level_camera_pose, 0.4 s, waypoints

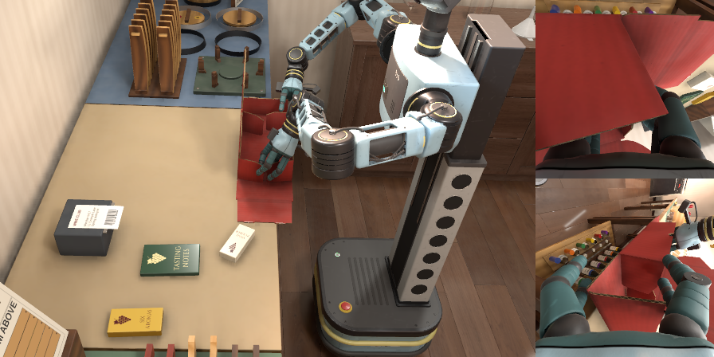R 112 950 1387, -14 45 -88, -8 -89 -45, 99, tips 19 -57 131, 19 57 131, -19 57 131, -19 -57 131. L 42 948 1110, -47 83 -29, 11 -27 -96, 0, tips 18 9 129, 19 -5 127, -19 -1 124, -19 12 129. Base. Camera 1803, 3 66 75, 100 -5 0
R528738597486545412492411455099t500500500i500500500m500500500r500500500 L510737527453583471511473404000t500500500i500500500m500500500r500500500 B500500500

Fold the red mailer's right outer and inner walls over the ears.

R527738597485545412492411455098t500499501 L510738527453584471510473404000t500492497i500513493m500505498r500482490
